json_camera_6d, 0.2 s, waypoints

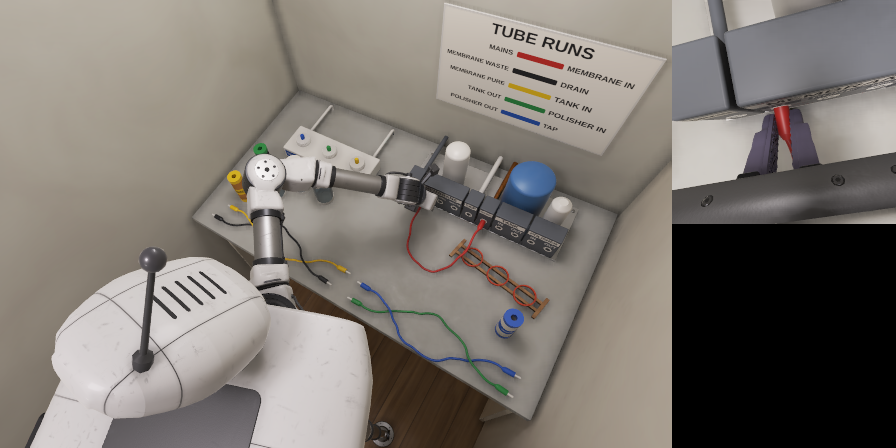R 265 -76 1271, 38 4 92, 83 43 -36, 13. Base. Camera 1993, -15 -46 -87
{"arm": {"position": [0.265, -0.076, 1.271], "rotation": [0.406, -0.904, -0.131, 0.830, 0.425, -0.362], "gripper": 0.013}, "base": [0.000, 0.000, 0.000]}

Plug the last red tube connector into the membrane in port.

{"arm": {"position": [0.265, -0.076, 1.271], "rotation": [0.411, -0.903, -0.125, 0.830, 0.427, -0.358], "gripper": 0.028}, "base": [0.000, 0.000, 0.000]}
